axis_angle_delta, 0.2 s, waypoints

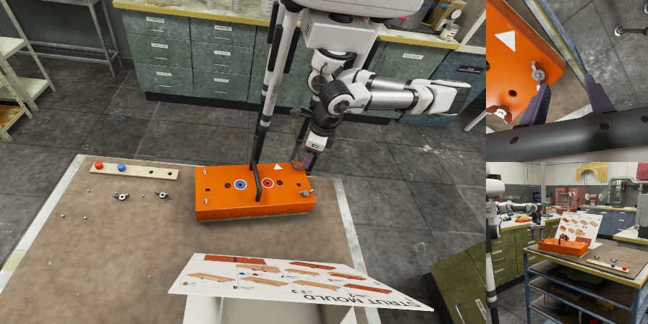R 558 -80 108, -1 0 -100, -93 37 0, 50. Base. Camera 1061 -318 649, -65 5 -76, -4 99 10

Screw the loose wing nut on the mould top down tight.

position: 1.4 -1.3 0.0; rotation: 0.00 0.00 1.00 3.0; gripper: 5.0
base: 0.0 0.0 0.0
